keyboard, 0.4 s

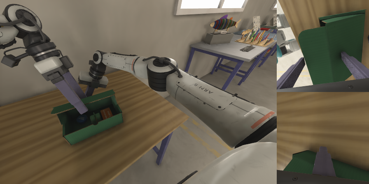R -290 403 417, -49 85 -19, 75 52 41, 0. L -207 273 278, 33 94 -14, -45 28 85, 110. Base. Camera 460, 0 63 78, 100 0 0

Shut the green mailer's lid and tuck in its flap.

R> d10 s19 L> d1 f13 w4 i1 q1 x1
